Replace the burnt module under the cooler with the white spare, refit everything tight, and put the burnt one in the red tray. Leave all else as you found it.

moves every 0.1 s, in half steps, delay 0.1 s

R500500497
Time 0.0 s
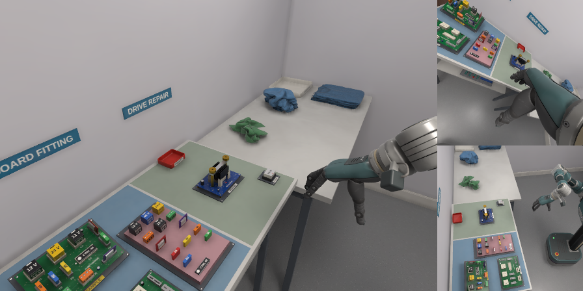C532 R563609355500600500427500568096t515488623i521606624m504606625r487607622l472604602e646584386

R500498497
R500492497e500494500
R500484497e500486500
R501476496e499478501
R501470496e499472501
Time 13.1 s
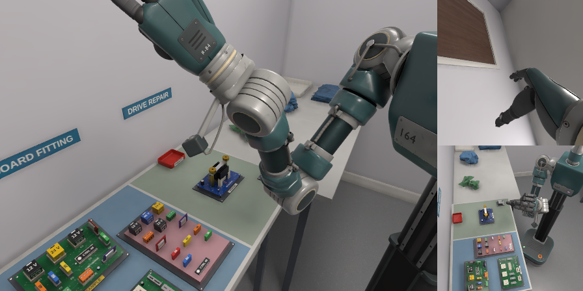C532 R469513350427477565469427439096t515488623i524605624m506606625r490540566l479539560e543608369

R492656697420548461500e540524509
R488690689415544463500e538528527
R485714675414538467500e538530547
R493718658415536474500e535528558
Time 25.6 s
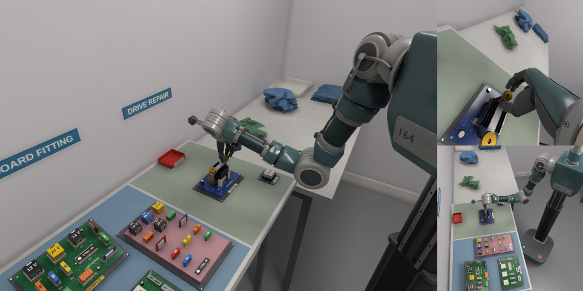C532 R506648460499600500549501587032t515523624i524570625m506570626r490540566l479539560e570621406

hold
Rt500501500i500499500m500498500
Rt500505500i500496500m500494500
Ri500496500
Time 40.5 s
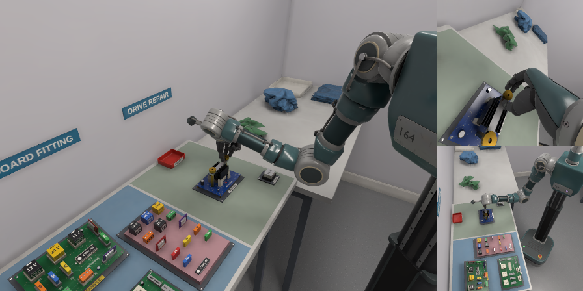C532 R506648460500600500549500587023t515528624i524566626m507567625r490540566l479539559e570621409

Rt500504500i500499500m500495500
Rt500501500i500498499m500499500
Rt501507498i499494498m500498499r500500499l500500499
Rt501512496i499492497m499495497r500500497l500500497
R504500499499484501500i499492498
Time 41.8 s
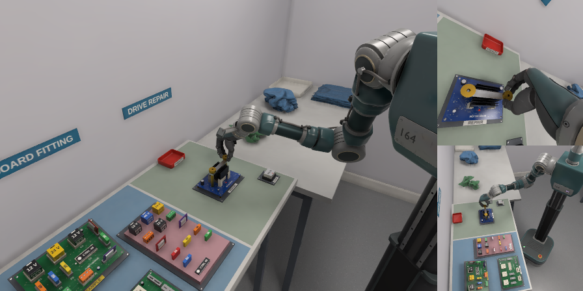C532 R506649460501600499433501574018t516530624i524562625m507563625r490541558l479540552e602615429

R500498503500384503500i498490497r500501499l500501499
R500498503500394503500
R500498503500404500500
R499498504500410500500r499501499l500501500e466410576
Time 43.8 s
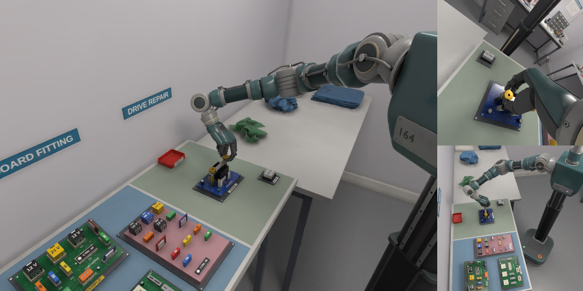C532 R507649460500600499577499437017t515531624i524563626m506564625r490543556l478542551e561576464

R501500499503504500500t501515496i498490497m500493498
R501500499503510500500t500507498i499495499m500497499
R500500500501528501500t500499500i500501500m500501500
R500500500501552501500
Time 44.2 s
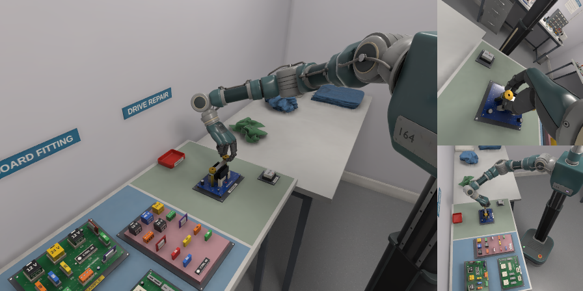C532 R507649460500600499575500433018t514530624i524563626m506564625r490543556l478542551e561576464

R500500500501584501500t501499500i500502500m500501500
R501498499500610500500t501498500i500502500m500502500
R501496499499622501500t500496500i500503500m500504500
R503496500499626501500t500495500i499505499m500504500r500498504l501498503
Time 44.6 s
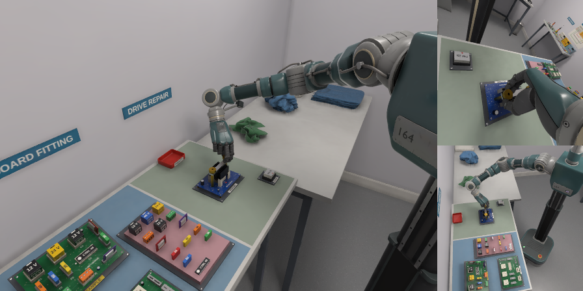C532 R506649460500600500521500402023t515528624i524567626m506567625r490543556l478542551e570575467

R504496499500626503500r500499504l500499503
R504496499501624501500i500502499r500498507l500498505
R501496499501614501500r500500504l500499503e599508489
R501498499500604503500i500499500m501500500r500500503
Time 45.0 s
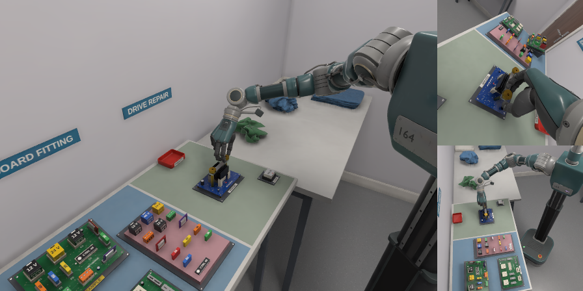C532 R507649460500600500439500421031t515524624i524571625m506570625r490541562l478540556e593576468

R500500497500596503500r500500502l501500502e572524474
R501500496499592501500r500500502e563560452
R501498496500590500500r500500502e548576441
R501498496500594500500l500500502
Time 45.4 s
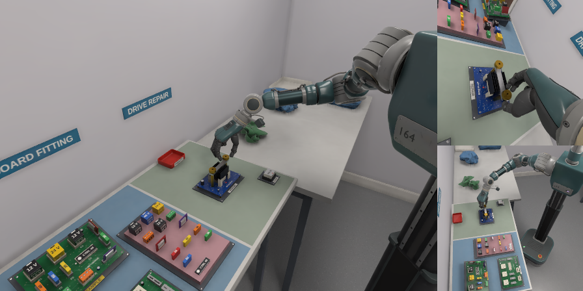C532 R507648461500600499403500476031t515524624i524570625m507570625r490541565l479539558e608581463

R500500497500598500500r500499501e516596414
R499502496500606500500
R499502496501614499500
R500500494501622499500
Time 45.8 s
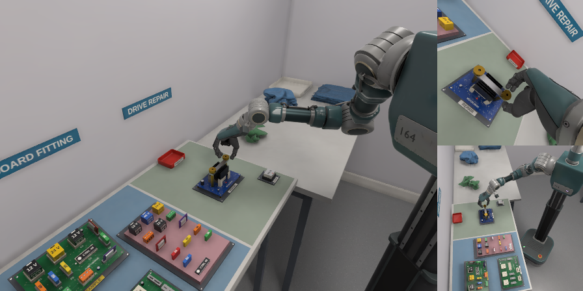C532 R507648460499600499411500545031t515524624i524570625m507570625r490540566l478539560e613600446

R499500496501626499500
R499502496501626499500
R499502496500626497500e372544413
R499502493500622497500
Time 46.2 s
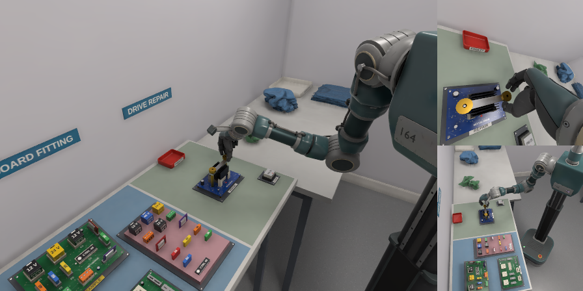C532 R506648460498600500477500597031t515524624i524570625m507570625r490540566l478539560e596619422

R500500494500612497500
R500500494500590497500e398496463
R501498496500550497500
R503498497500518497500
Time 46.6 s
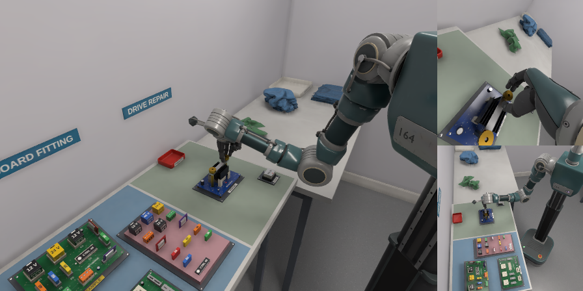C532 R506648460499600500547500589031t515524624i524570625m507570625r490540566l478539560e573621409

hold
hold
hold
hold
hold
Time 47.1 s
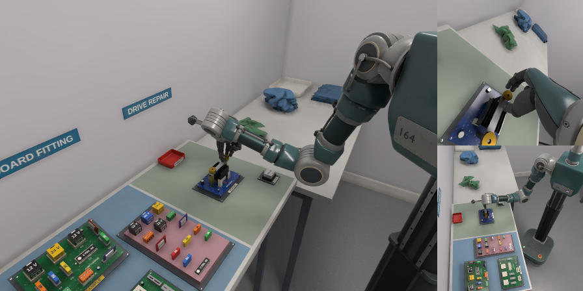C532 R506648460500600500549500587031t515524624i524570625m507570625r490540566l478539560e570621409

Rt500503500i500497500m500497500
Ri500496500m500495500
Rt500503500i500496500
Rt500503500i500496500m500495500
Ri500496500m500495500
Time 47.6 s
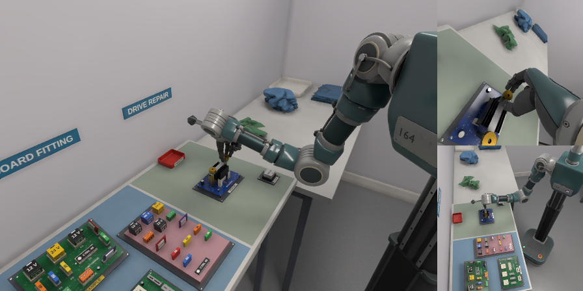C532 R506648460500600500549500587024t515527624i524567625m507566625r490540566l478539560e570621409

Rt500503500i500496500m499500500
Rt500501500i500499500m500499500
Rt501508498i499497499m500496498r500500499l501500498
Rt501513496i499495498m500493497r500500497
Rt501511497l501500497
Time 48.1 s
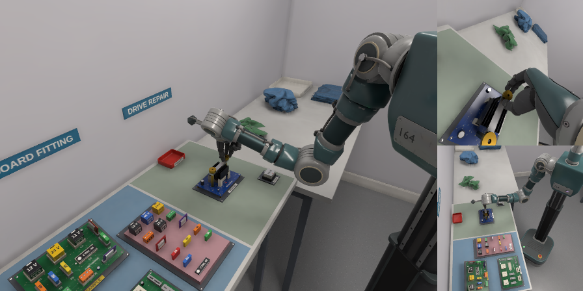C532 R506648460500600500549500587020t515529624i524564625m507564625r490540565l479539559e570621409

R501498499499494501500t501511497i499494498m499493498r500500497
R501498499499472501500r500500497l501500498
R503498500500444500500r500500497l501500498
R503498500501410501500t501511497r500500497l500500498e596500546
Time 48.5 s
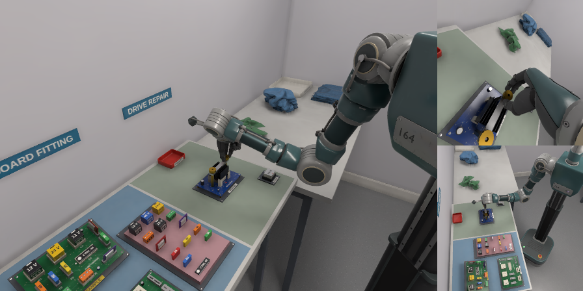C532 R506648460500600499538501593018t515530624i523564625m506563625r490540561l479540556e572621410

R503498500501388501500
R503498503500376500500t500513497i499494499r500501497l500500498e628470584
R501498501500374500500t500515496i499493498m500493497l500501498
R501498501499374501500t500517495i499492498m500493497
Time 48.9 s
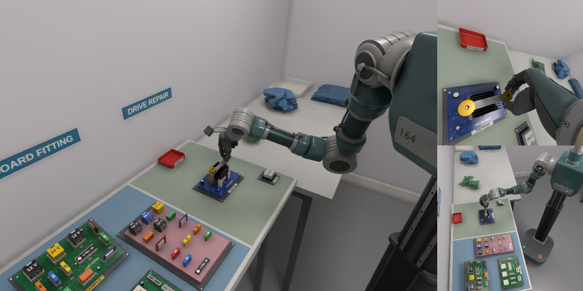C532 R506648460501600500461500592018t516529624i523563625m506562625r490540558l479540553e594619421

R501498501499376501500r500501499l500501499e588408621
R500498503500382503500l500501499
R500498503500388503500t499517495r500501499l500501499
R499496501499398501500
